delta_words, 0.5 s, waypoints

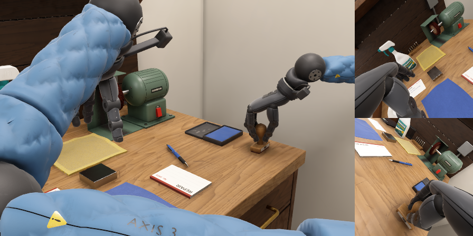R 220 382 848, 0 100 0, -92 0 40, 7, tips 17 33 123, 24 56 125, 6 57 125, -13 50 121. L -145 225 556, 0 100 0, 71 0 -71, 96, tips 17 11 123, 29 -104 124, 6 -105 125, -18 -104 121. Camera 424, -1 36 93, 100 2 0

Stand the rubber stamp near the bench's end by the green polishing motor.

R up 7 tipaway 0 open 9t500494500i501508500m500507500r499507499 L right 34 down 29 away 24 cw 18 close 7t500495501i500504501m500504500r500504500
